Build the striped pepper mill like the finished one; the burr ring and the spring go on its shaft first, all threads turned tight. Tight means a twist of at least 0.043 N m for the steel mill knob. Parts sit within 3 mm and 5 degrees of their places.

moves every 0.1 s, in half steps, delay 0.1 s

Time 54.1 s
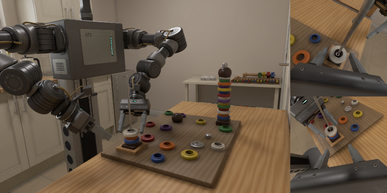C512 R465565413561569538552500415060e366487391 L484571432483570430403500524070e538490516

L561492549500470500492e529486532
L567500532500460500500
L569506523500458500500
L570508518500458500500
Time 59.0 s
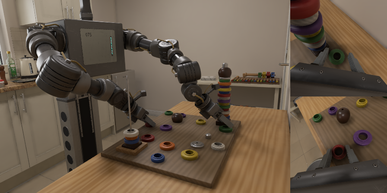C512 R503585489559570540556500417043e437514405 L584580464572569508511500401062e530503511

R497402492500502500500e515414482
R494388483e510392478
R489388467e491384475
R485392453e468386468
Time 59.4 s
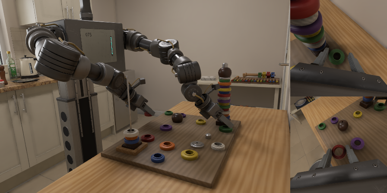C512 R503569487560569540555500417043e439500402 L584580464572569508511500401062e530503511

R481396439500502500500e444396466
R476404430e425404466
R474408424500502500500
R475410421
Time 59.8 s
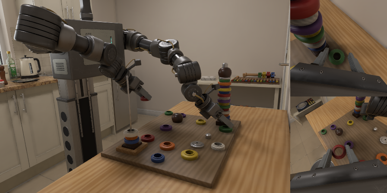C512 R499548476560569539555500416043e429479396 L584580464572569508511500401062e530503511

R478412422500502500500
R476412419
R476414419e399446492
R475416417500502500500
